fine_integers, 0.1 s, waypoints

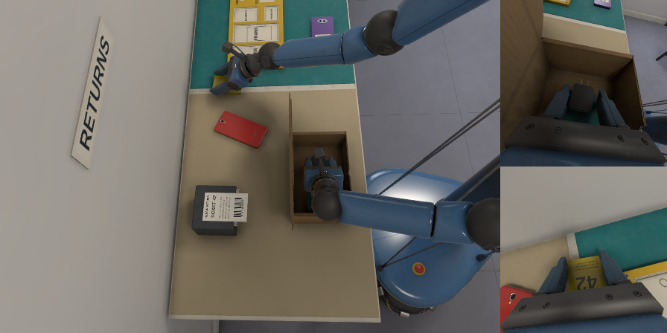R 655 -509 22, 74 -27 -62, -34 -94 -1, 59. L 430 -157 35, -19 -72 -67, -97 25 0, 51. Base. Camera 632 231 1038, -1 -39 -92, -97 23 -8
65477,-50945,2172,26578,-4711,12960,5904,43009,-15659,3545,14682,-18944,6563,5147,0,0,0

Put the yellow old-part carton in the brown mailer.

64503,-50718,6173,26551,-4614,12913,5661,43236,-14690,7542,14712,-18960,6570,4847,7,0,-1
